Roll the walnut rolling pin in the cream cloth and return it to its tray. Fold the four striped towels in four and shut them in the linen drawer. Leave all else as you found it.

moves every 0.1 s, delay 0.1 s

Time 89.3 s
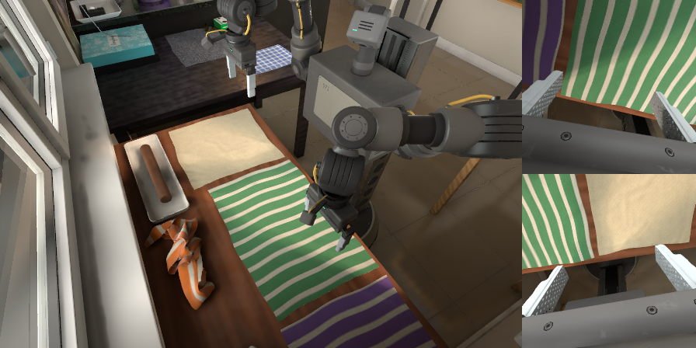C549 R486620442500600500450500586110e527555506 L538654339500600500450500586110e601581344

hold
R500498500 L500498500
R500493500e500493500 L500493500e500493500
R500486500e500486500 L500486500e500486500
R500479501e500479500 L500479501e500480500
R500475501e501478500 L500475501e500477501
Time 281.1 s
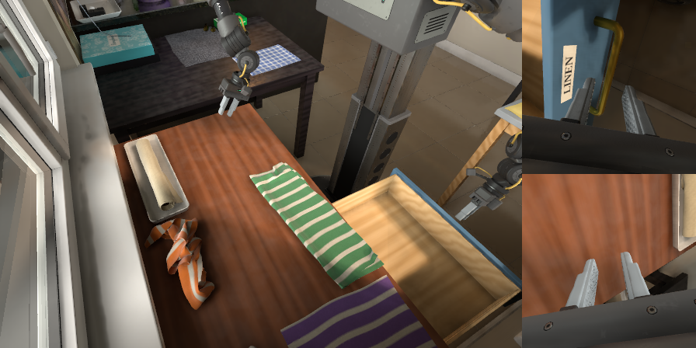C549 R465673477454585474425447460030e457572536 L672714384454585475576553538035e691592397

L492467499505494498505
L490468499505493498500e508468473
L488470498505493499504e501474467
L484474498506491499500e495481464
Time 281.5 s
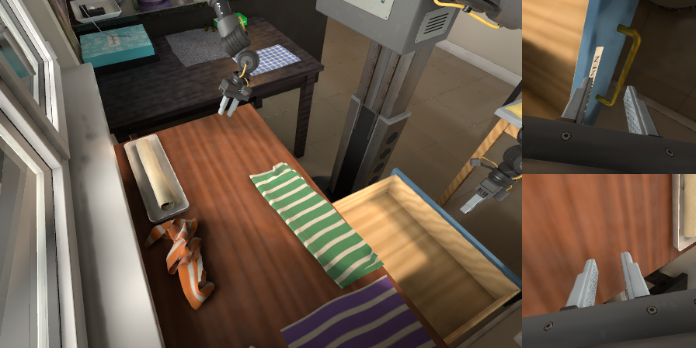C549 R465673477454585474425447460030e457572536 L670701384458588477574548548040e696578387

L478476497506489499506e491485463
L470479497506488500500e487491463
L463480496507487500504e483495462
L459482495507487500500e479499462
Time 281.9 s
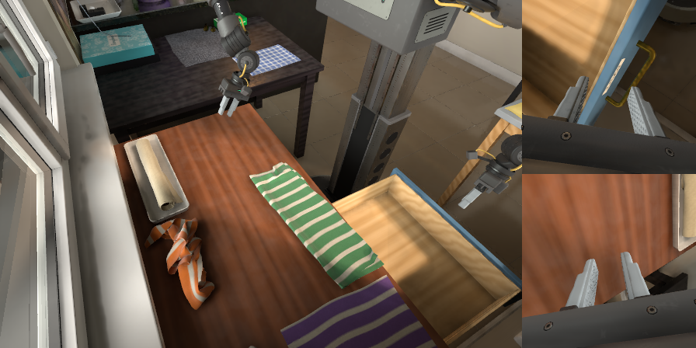C549 R465673476454585474425447460030e457572536 L661691383463590478567542562050e693572372

L454484495507487500505e475503463
L453488495507487500500e475506468
L454491495507487500503e479507477
L454494496506486500500
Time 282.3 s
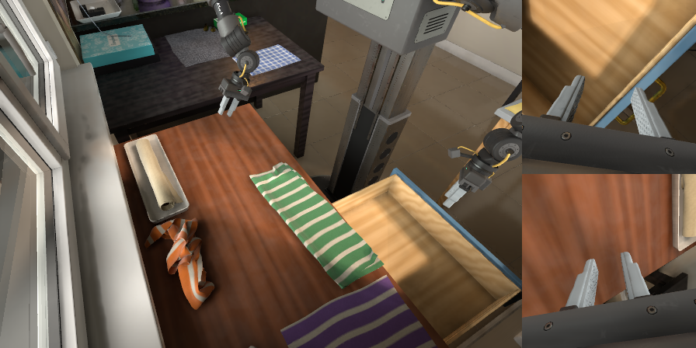C549 R464673477454585474425447460030e457572536 L646685381466592481556536575059e684573358

L454496499506486500503
L452497500505486501500
L450498500505486501503
L447498500505485500500
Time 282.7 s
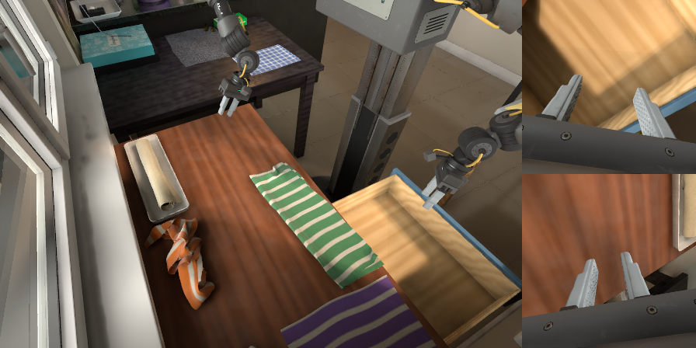C549 R465673477454585474425447460030e457572536 L625683380471594482538528588065e679577355

L446499500506485500503
L446499501506486500500
L446499501505486500503
L448499502505486500500
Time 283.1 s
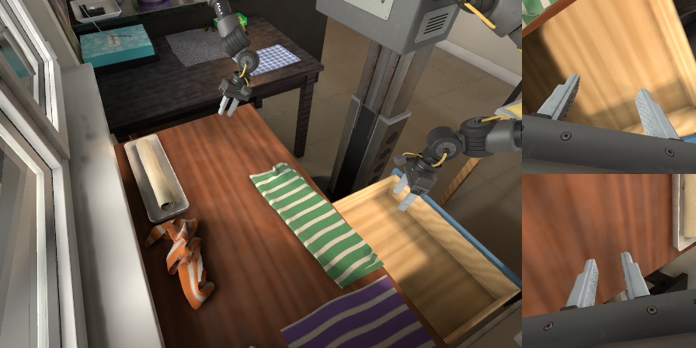C549 R464673477454585474425447460030e457572536 L604683380474595484518522596071e672588355

L451499503505487501500
L455499502505488500500e450520479
L458500502505488500500e438518475
L461501498505487500505e434518480
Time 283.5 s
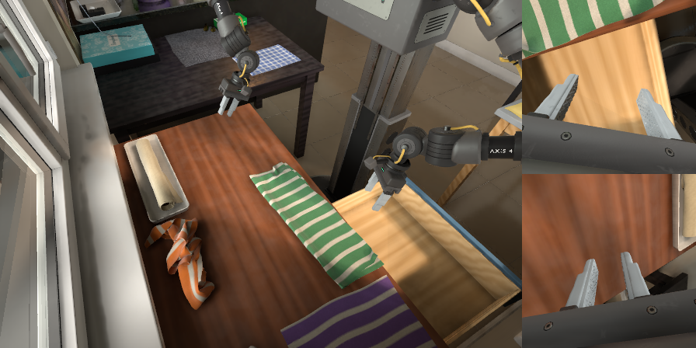C549 R465673477454585474425447460030e457572536 L583682381476596485500515599074e656599351

L462502499506487499500e439523493
L463503498505487499500e444524503
L464504499504487499500
L465507499504488499500
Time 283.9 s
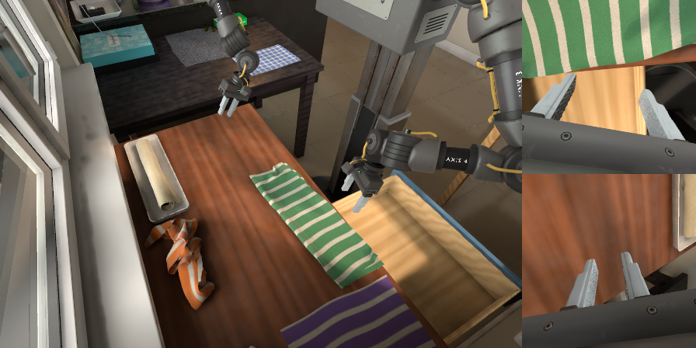C549 R464673476454585474425447460030e457572536 L567682380478597487482509598079e632607347

L463509498503488499500
L463512497503487499500e457508505
L465514497503487499500e461505503
L468514497503488499500e469504505
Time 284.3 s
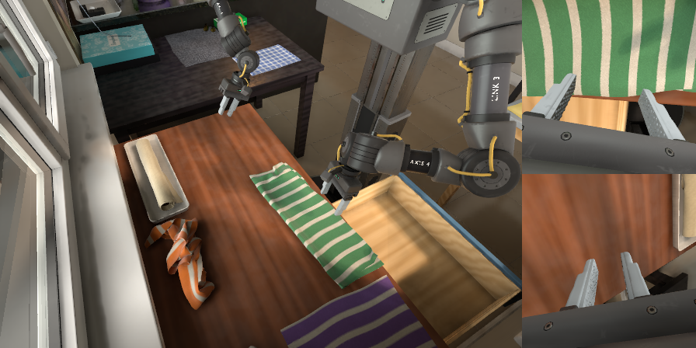C549 R465673477454585474425447460030e457572536 L552685379481597487466505594079e616613350

L473514498502489499500
L479513498502491500500
L486512499502492500500
L492511499501494500500
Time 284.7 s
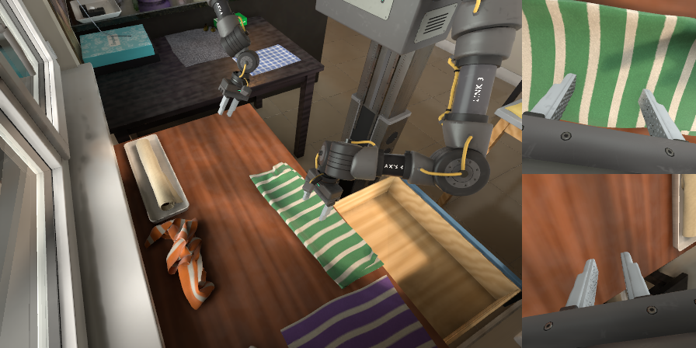C549 R464673477454585474425447460030e457572536 L540691378484598488451503587079e605616353

L496510499e502505506
L500510500e507505505
L501509500
L501508501
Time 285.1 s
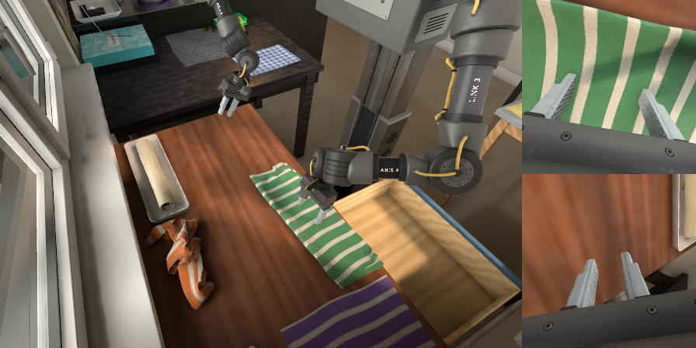C549 R464673476454585474425447460030e457572536 L538696378485598488447502585079e605617355

L500506500
L500506500
L500506500500500500500
hold
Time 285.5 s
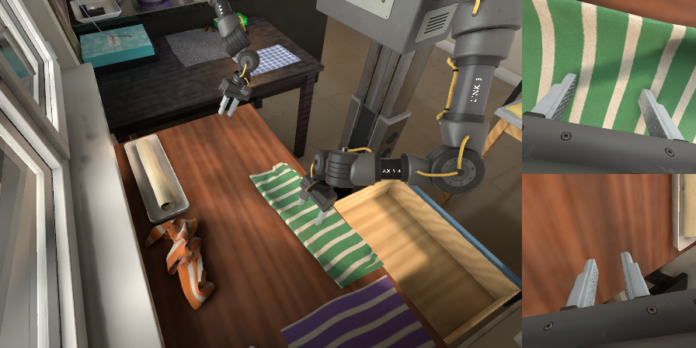C549 R465673477454585473425447460030e457572536 L538697378484598489447501585079e606618355

L501505500
hold
hold
L501502500
L501501500
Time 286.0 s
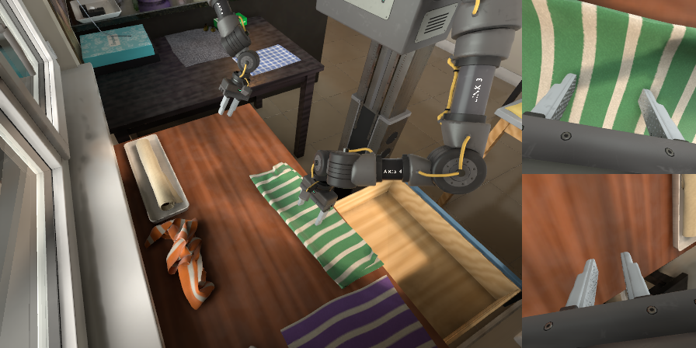C549 R465673477454585473425447460030e457572536 L538697378483598489447500585079e606617355

hold
L501502500
hold
L501503500499500499494
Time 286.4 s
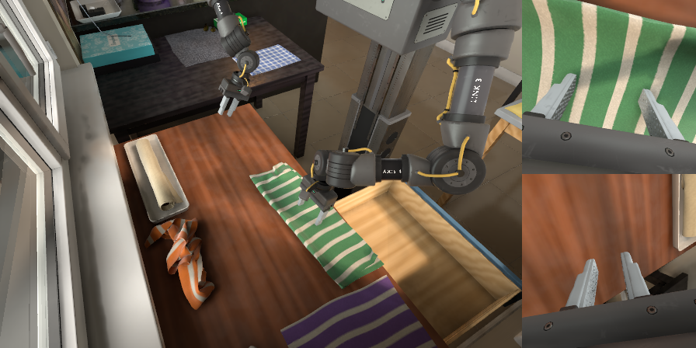C549 R465673477454585474425447460030e457572536 L538697378484598489447501585079e606618355

hold
L501503500499500499494
L501503499
L501503499499500500494
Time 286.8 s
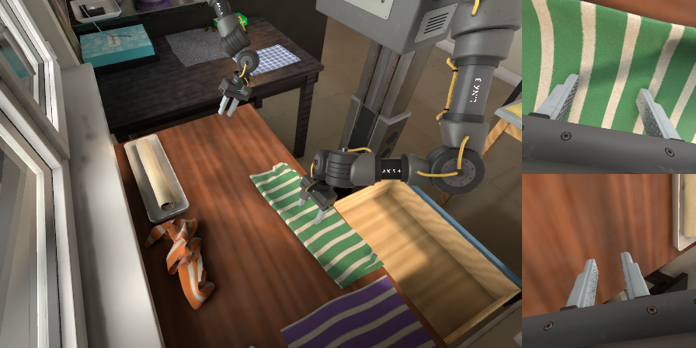C549 R464673477454585474425447460030e457572536 L538697378484598489447501585073e606618355

hold
L501503499499500499494
hold
L501503499499500499494
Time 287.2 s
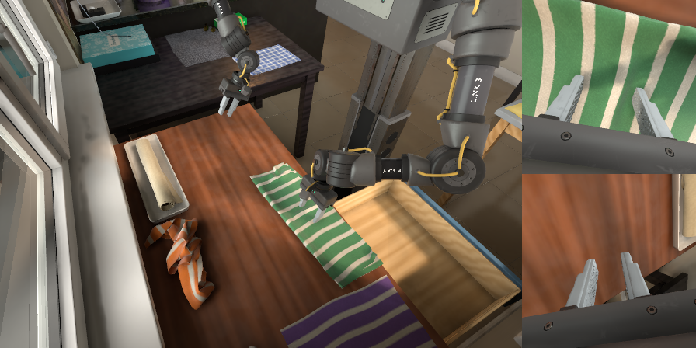C549 R465673477454585474425447460030e457572536 L538697378483598489447501585062e606618355

hold
L502503498499500499494
hold
L502503498499500499494
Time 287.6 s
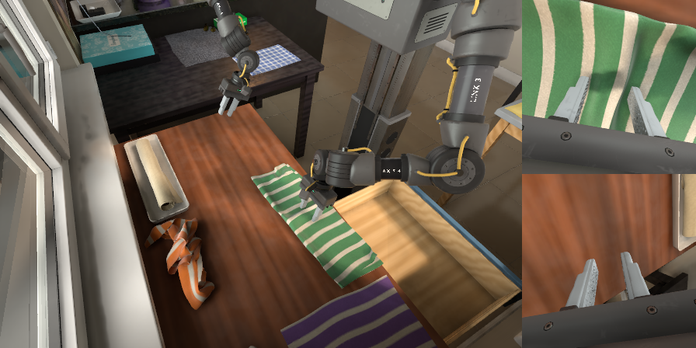C549 R465673477454585473425447460030e457572536 L538697378484598489447501585050e606618355

hold
L501503499499500500494
hold
L501504499500500499494
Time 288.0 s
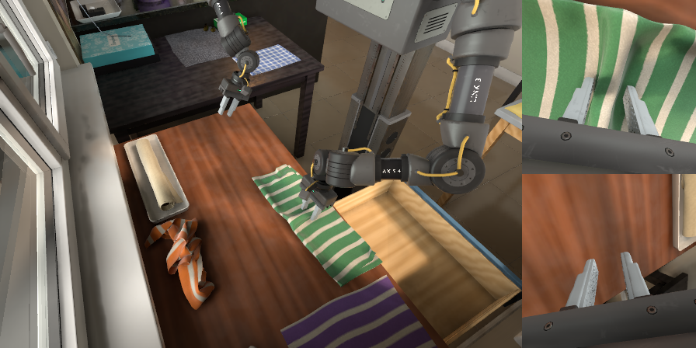C549 R465673477454585473425447460030e457572536 L538697378483598488447501585039e606618355

hold
L502503499499500499494
hold
L502503499499500500494
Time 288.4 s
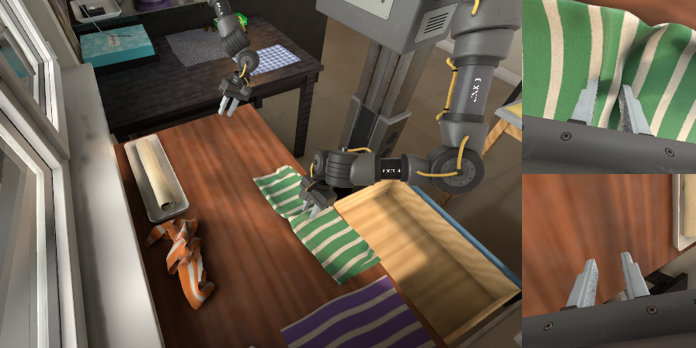C549 R464673477454585473425447460030e457572536 L538697378484598488447501585027e606618356

hold
L501503499500500499493
hold
L501503499500500499494
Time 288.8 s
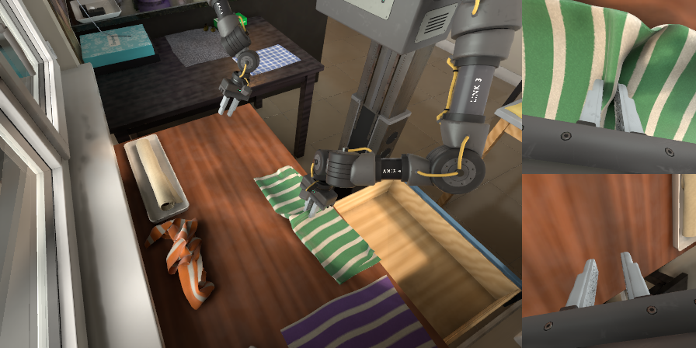C549 R465673477454585473425447460030e457572536 L538697378484598488447501585016e606618355

hold
L501503499499500500497
hold
hold
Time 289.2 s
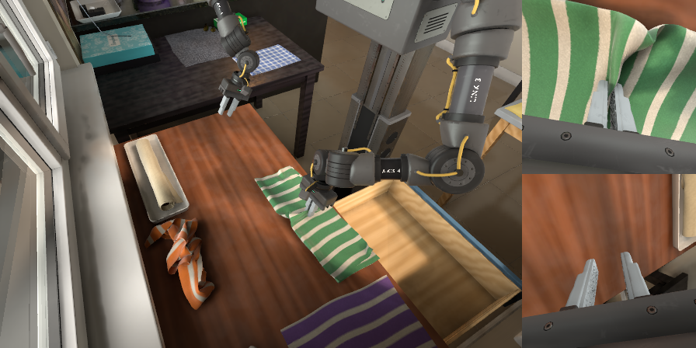C549 R465673477454585473425447460030e457572536 L538697378484598488447502585006e606618356

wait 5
L501502500
hold
L501503500500500500495
hold
hold
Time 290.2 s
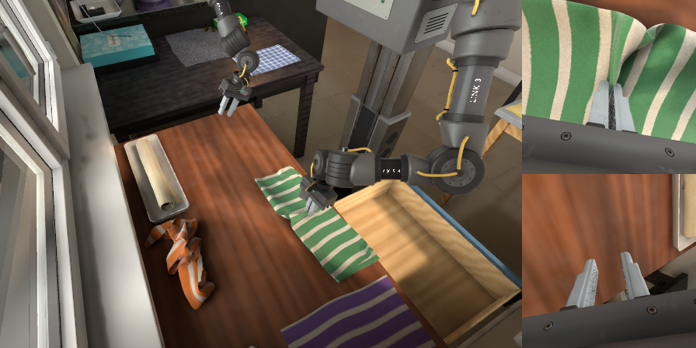C549 R465673477454585474425447460030e457572536 L538697378484598488447502585003e606618356

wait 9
L501500500502500500500
L501496500503500501500
L501491499503500502500
L501486500503500502500
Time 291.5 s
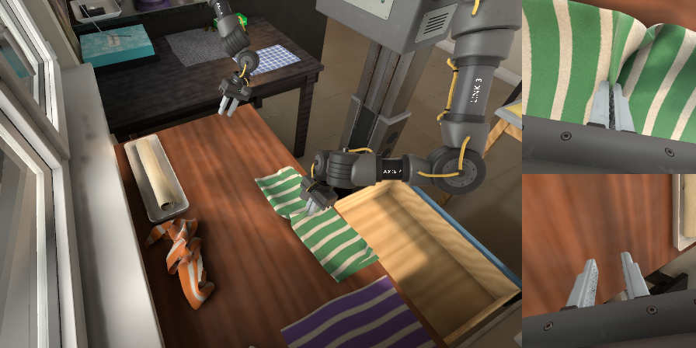C549 R464673477454585474425447460030e457572536 L538696378483598490447500585003e607618355

L501483500504500502500
L500481500505500503500
L500480499505500503500
L500480499505500503500
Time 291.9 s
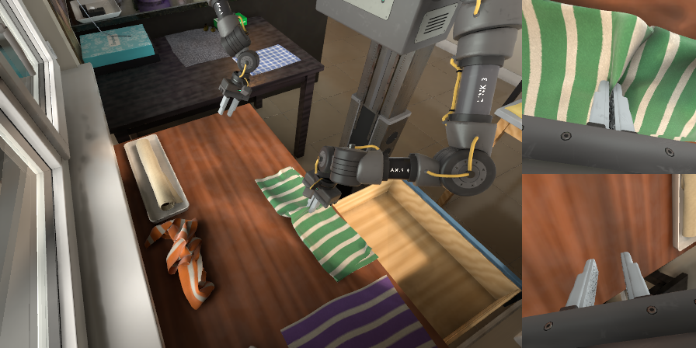C549 R464673477454585474425447460030e457572536 L539690378480598495447494584003e609616353

L500480500505500503500
L500480499505500503500
L500482499505500503500
L500485500504500503500
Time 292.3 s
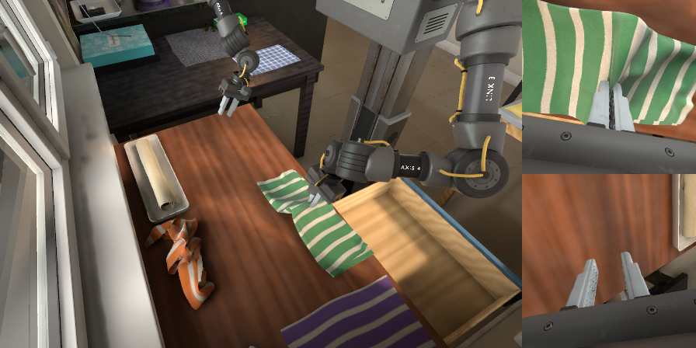C549 R464673477454585474425447460030e457572536 L539682377476597501447486584003e612613349

L500489500503500502500
L500493500503500502500
L499496500
hold
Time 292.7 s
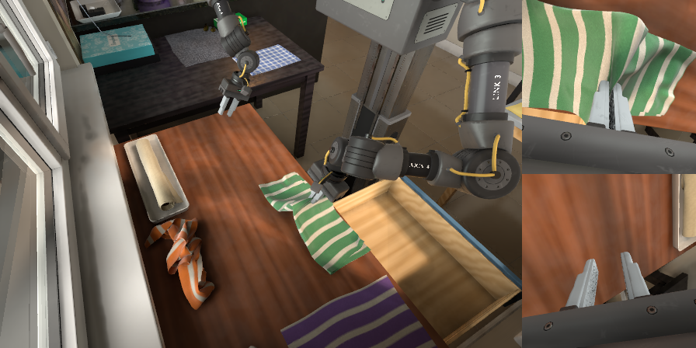C549 R464673477454585474425447460030e457572536 L539677377473596505448481583003e614610347

hold
hold
L501497500502500501500
L501494500503500501500
L501489499503500502500
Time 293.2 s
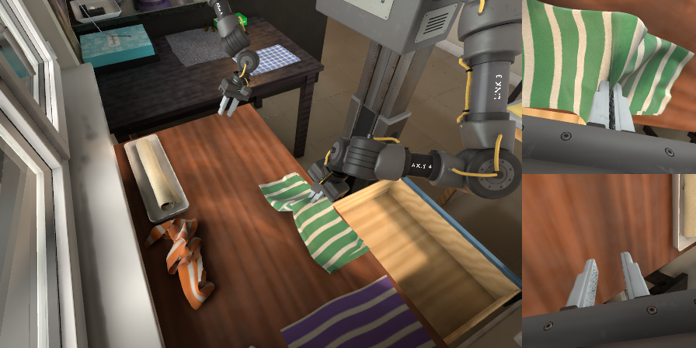C549 R464673477454585474425447460030e457572536 L539676377472596507448478583003e614610346

L501485499504500502500
L501481498504500503500e505484485
L501478498505500503500e505479481
L501476498505500503500e506480483
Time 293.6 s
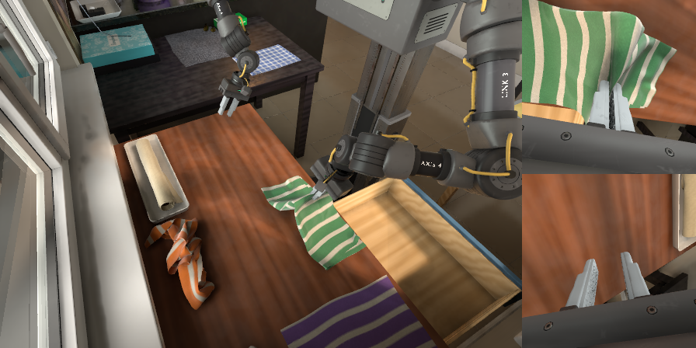C549 R464673477454585474425447460030e457572536 L539671377469594512448473581003e616606343

L502476498505500503500
L502477498505500503500
L502478498505500503500
L502479498505500503500
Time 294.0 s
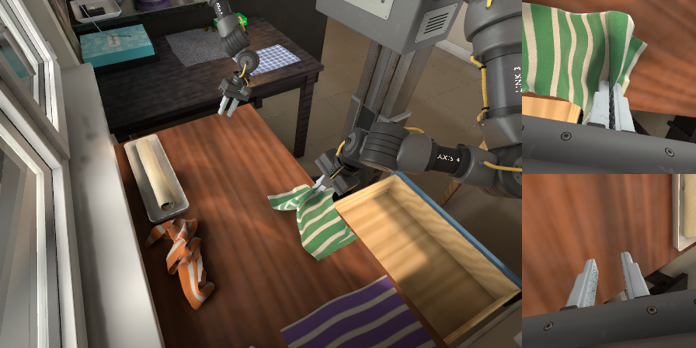C549 R464673476454585474425447460030e457572536 L540661376465592518450466579003e619599337

L502480497505500503500
L502479496505500503500
L503477496505500504500
L503477496505500504500
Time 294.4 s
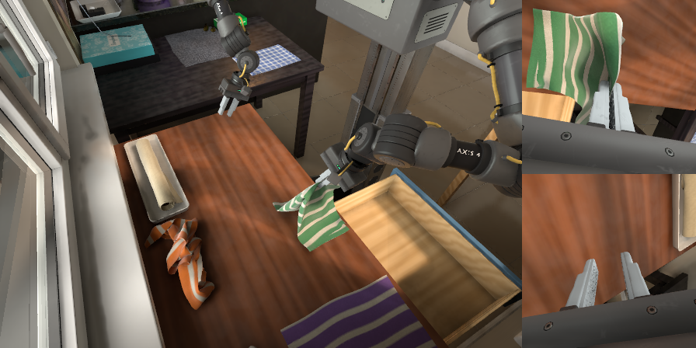C549 R464673477454585474425447460030e457572536 L541653375461589524451458577003e623594334

L504478496505501503500
L503478496505500503500
L503479496505500503500
L503482497505500503500
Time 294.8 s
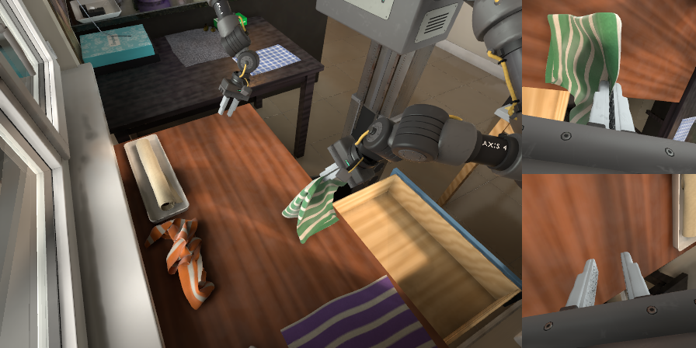C549 R465673477454585474425447460030e457572536 L542644373457586529453451574003e628588331

L502485497504500503500
L502489498504500502500
L501493498503500502500
hold
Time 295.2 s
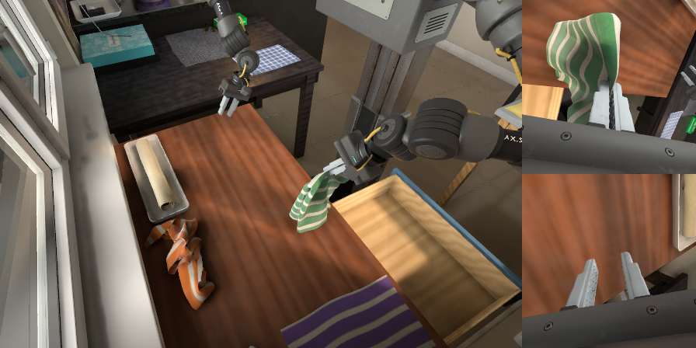C549 R465673477454585474425447460030e457572536 L543638372454582534455446571003e632583329

L500499500
hold
hold
hold
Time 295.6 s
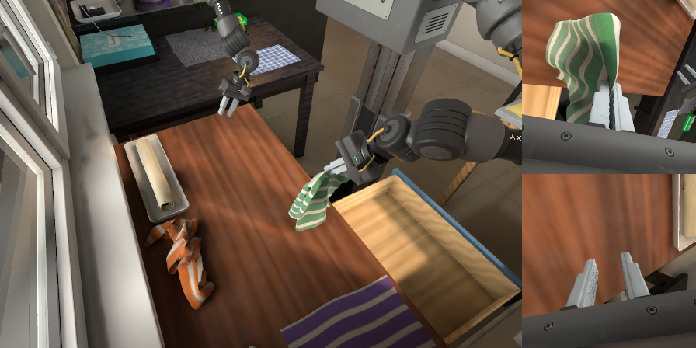C549 R464673476454585474425447460030e457572536 L543637371453581535456444570003e633582329

hold
hold
hold
hold
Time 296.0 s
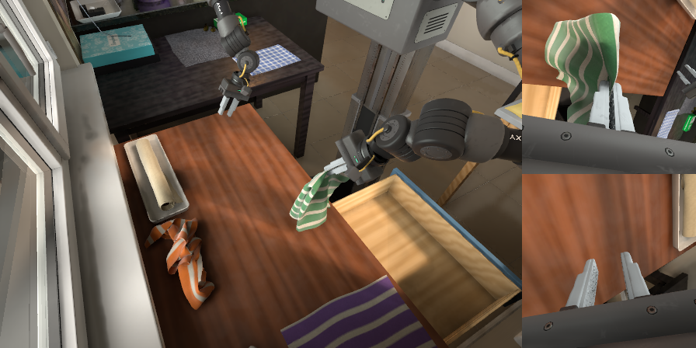C549 R464673477454585474425447460030e457572536 L543637372453581535456444570003e633582329

hold
hold
hold
hold
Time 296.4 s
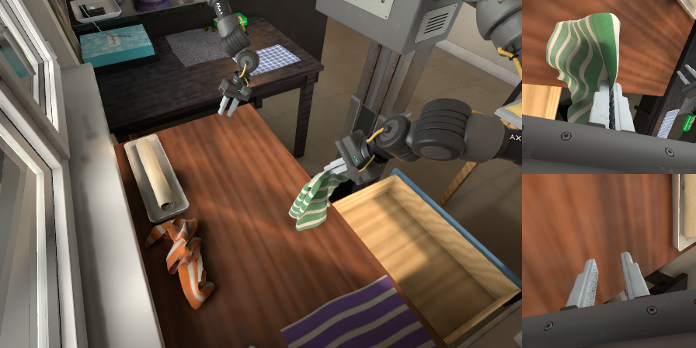C549 R464673477454585474425447460030e457572536 L543637372453581535456444570003e633583329

hold
hold
L503500504501501500500
L506499509502501500500
